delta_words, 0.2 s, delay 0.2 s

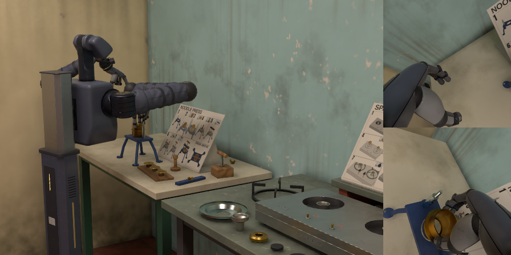R -274 541 2858, 0 100 0, 32 0 95, 51, tips 15 12 124, 24 78 125, 6 78 126, -10 43 56, -22 41 51. L -392 388 3051, 0 100 0, -79 0 -62, 65, tips 15 -6 124, 24 -85 126, 6 -88 125, -10 -40 66, -21 -39 59. Base. Camera 1482, 0 19 98, 100 1 0

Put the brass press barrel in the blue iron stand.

R down 9 close 15t501524496i499488498m500488497r499500500l501499501 L right 0 close 30t500483500i500511500m500516500r500500500l500500500 B500500500
